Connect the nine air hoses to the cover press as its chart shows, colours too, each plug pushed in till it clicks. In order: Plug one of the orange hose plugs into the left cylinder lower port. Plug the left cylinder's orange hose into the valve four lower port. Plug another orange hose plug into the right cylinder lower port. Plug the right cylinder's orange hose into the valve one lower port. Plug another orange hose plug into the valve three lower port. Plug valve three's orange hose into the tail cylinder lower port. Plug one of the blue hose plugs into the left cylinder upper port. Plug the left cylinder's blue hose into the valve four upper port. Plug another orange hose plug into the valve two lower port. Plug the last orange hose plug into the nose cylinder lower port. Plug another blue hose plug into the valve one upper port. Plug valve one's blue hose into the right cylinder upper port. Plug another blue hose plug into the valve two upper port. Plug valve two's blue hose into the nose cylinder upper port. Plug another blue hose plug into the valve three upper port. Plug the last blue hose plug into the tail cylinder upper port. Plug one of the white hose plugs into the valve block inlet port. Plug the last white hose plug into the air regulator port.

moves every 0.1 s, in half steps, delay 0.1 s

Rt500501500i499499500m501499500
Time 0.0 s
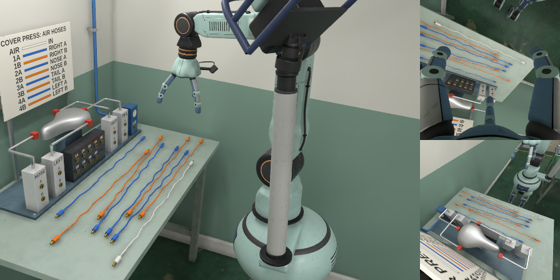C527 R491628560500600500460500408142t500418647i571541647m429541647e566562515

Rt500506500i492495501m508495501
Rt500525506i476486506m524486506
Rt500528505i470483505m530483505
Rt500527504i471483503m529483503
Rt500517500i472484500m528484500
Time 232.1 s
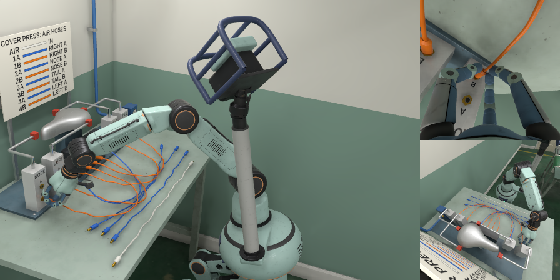C527 R384724534452587507486500401009t500477647i506503648m493503648e491642560

Rt500505500
Rt500505500
Rt500506497i490495494m510495494
Rt500506497i489494494m511494494
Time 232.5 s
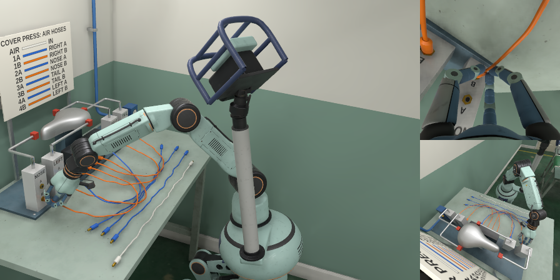C527 R384724534450587506488500401006t500482647i506503648m493503648e492641560

R496500501
R493500503
R489502506
R483502507
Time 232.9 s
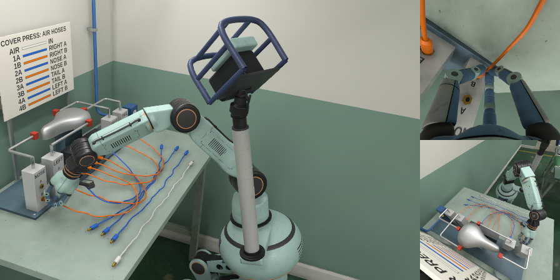C527 R384724535451587506488500401004t500483646i506501648m495502647e492641560

R480502509i488496494
R478502509
R476500508
R474500510
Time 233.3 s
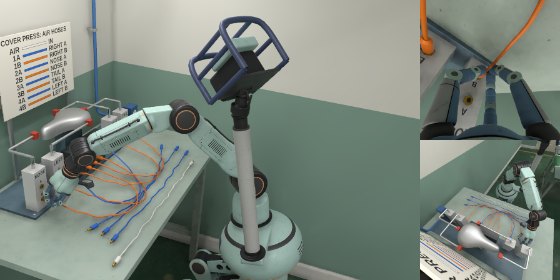C527 R383724535451587506487500401003t500484645i508501649m497504647e491642560

hold
R483504505
hold
hold
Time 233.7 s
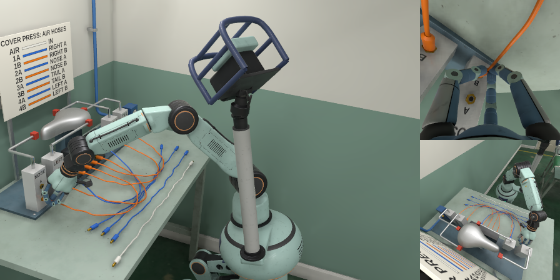C527 R382724536451587506487500401004t500485645i509502649m498504646e490643560

R496504499
R507502497
R509502497
Rm508494495
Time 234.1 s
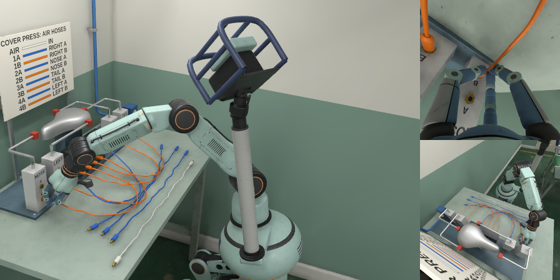C527 R383724535451587506487500401003t500484645i507501648m496503647e491642560

hold
hold
Rt500480500i500503498m497501499
Rt500478498
Rt500479497
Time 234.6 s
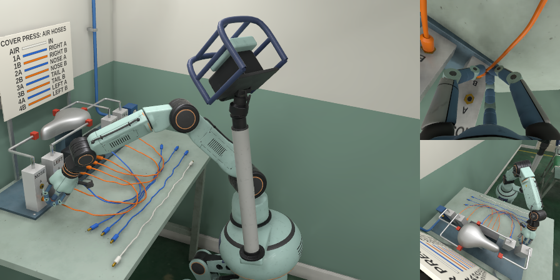C527 R383724535451587506488500401009t500476645i507502648m494503647e491642560

Rt500491500
Rt500500502
Rt500504503
hold
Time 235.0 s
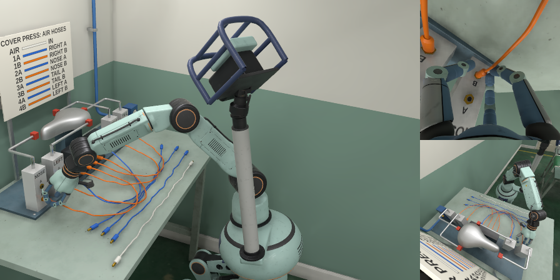C527 R383724535451587506488500401020t500463645i507504647m492504646e491641560

hold
hold
hold
R503492496
R509482493
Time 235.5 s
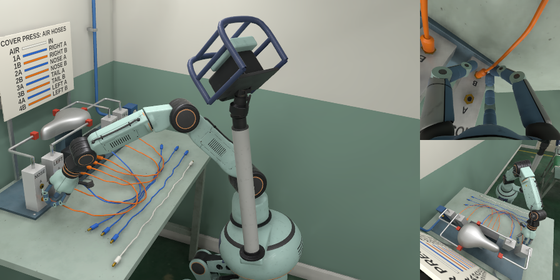C527 R383724535451587506488500401018t500466646i507504647m492504646e491641560

R518476491500494498500
R526476490500486498500
R534476489500478498500
R542478489503470496500
